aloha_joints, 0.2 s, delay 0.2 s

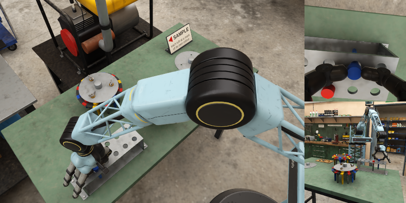R joints -12 53 -2 82 3 44 -58, 830 137 126, 0 0 -100, 41 91 0, 20, tips 0 -25 157, 30 112 167, 0 19 159, -30 112 167. Torso joints 649. Base. Camera 499 382 1036, 21 -56 -80, -94 -35 0
[-0.201, 0.933, -0.042, 1.431, 0.053, 0.775, -1.011, 0.13, 0.000, -0.025, 0.157, 0.030, 0.112, 0.167, 0.000, 0.019, 0.159, -0.030, 0.112, 0.167, 0.649, 0.000, 0.000, 0.000]

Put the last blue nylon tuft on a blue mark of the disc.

[-0.227, 0.832, -0.082, 1.425, 0.080, 0.889, -0.862, 0.04, 0.000, -0.017, 0.154, 0.030, 0.101, 0.174, 0.000, 0.007, 0.154, -0.030, 0.099, 0.175, 0.649, 0.000, 0.000, 0.000]
